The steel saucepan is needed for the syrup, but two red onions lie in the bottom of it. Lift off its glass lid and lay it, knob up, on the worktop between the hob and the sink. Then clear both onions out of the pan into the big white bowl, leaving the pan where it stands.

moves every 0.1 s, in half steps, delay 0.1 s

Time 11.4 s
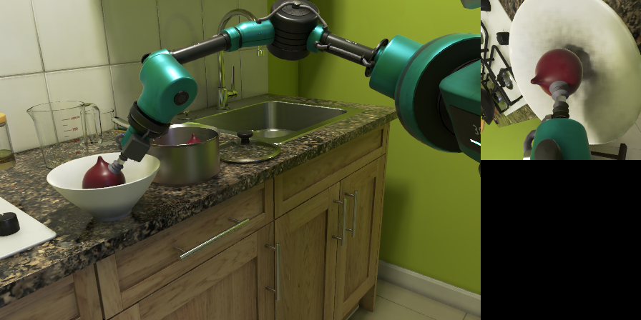C519 R442557418439579507577556532000e523501456

R500508500
hold
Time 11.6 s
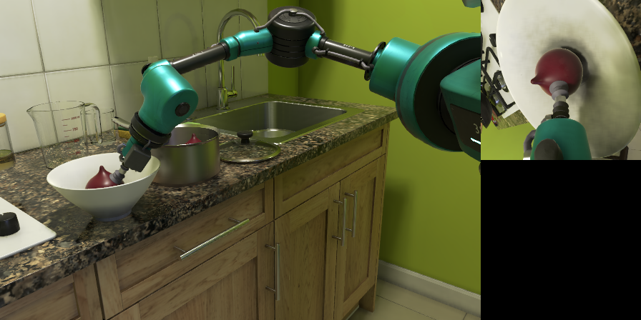C519 R442560418439579507577556531040e522504457

hold
hold
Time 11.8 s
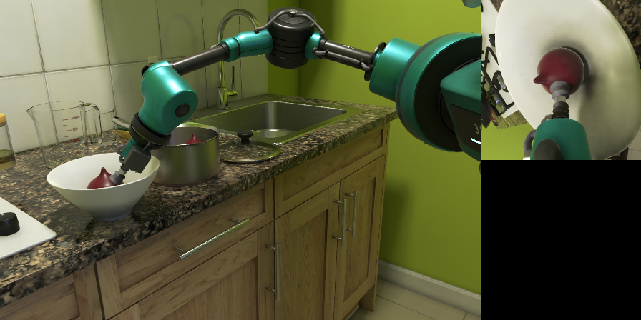C519 R442560418439579507577556532040e522504457

hold
hold
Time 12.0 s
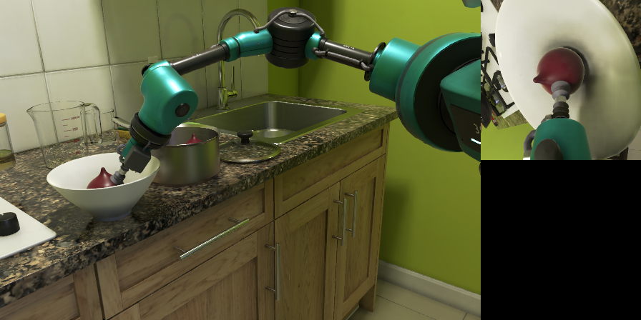C519 R442560418439579507577556532040e522504457

R512468503502506501500e510492511
R523436508501514503500e517480516
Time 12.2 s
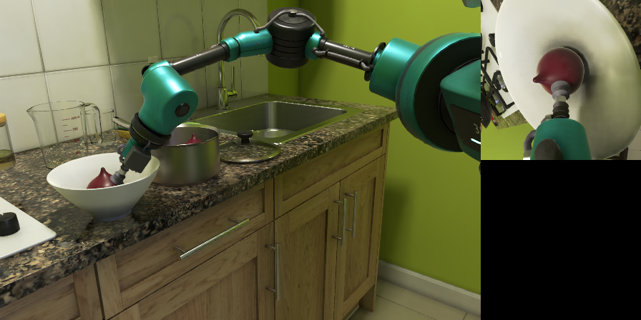C519 R442560418439579507577556532040e522504457

R530426526501524503500
R535434545502530501500
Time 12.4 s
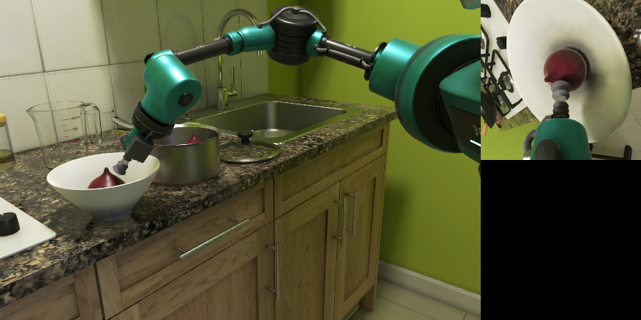C519 R444554419439578511578557528040e524502459

R543458566502534501500
R548476580500534500500
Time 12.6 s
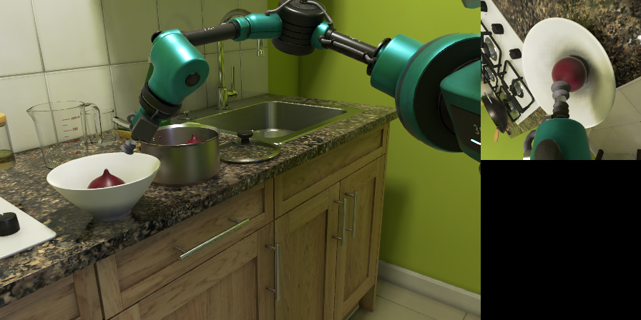C519 R448546424440578518580557520040e528498461

R552490588499534497500
R552498588500534496500e541504546
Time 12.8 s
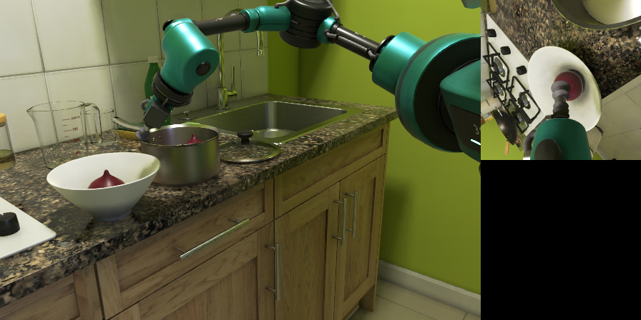C519 R454543433442578526581557509040e532496466

R551500585499534493500
R551504585497534492500
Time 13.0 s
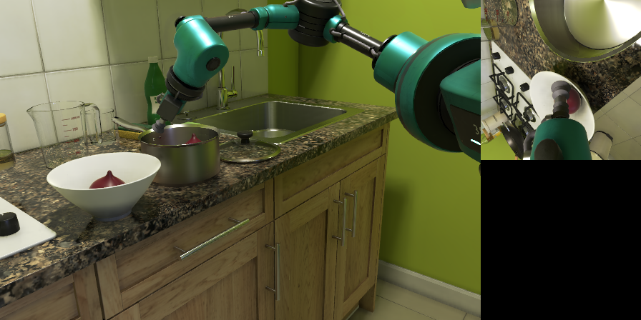C519 R459543442447578532583556498040e537496471

R550508582495534491500
R547514577495532491500
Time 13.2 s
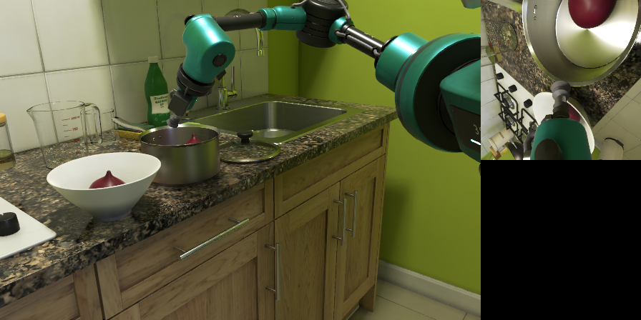C519 R465543452454580538583554487040e542497476

R542524568495530491500
R535528556495526491500
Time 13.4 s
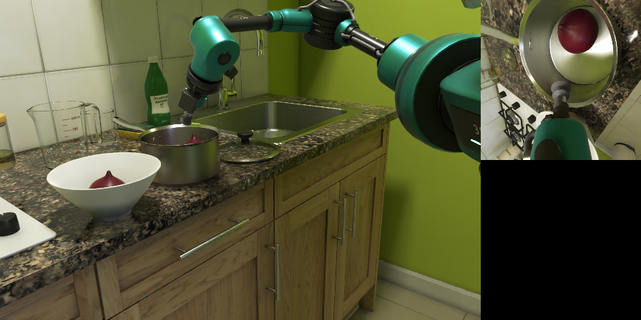C519 R470545460461582541582551476040e546499480

R521520533
R507506509499504497500
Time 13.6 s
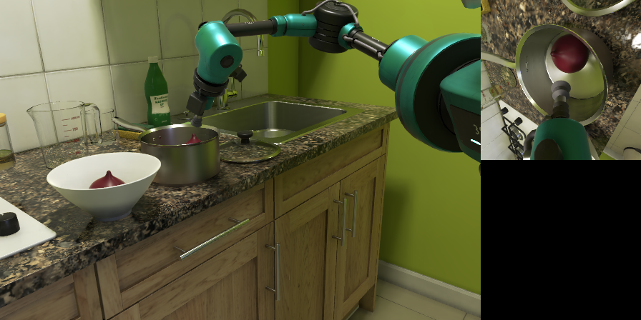C519 R474548467468584543581548466040e549501483

R500500500
hold
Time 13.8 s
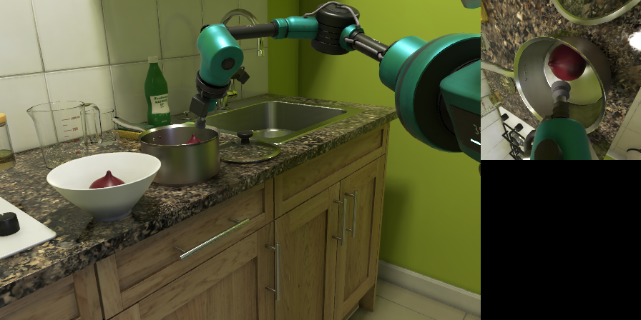C519 R475549468470585543581547465040e549501483

hold
hold
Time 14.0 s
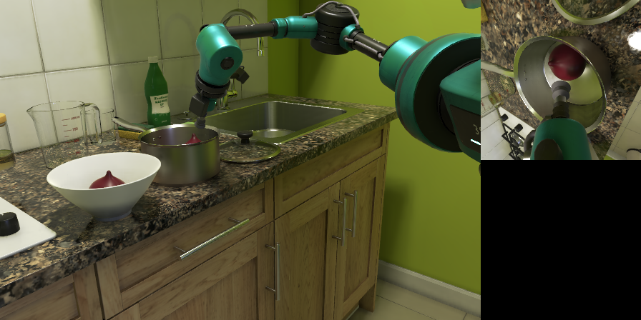C519 R475549468470585543581547465040e549501483

R499532502500500500460
R496564505
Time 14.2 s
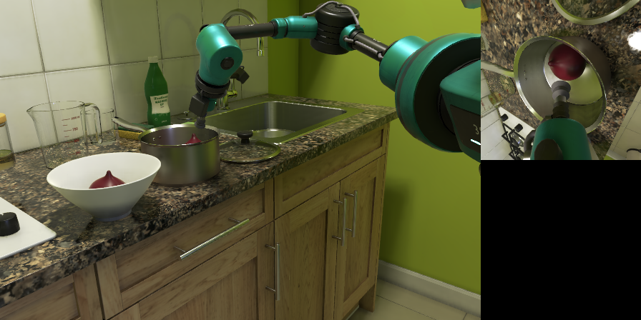C519 R475549468470585543581547465040e549501483

R492564509
R491542511
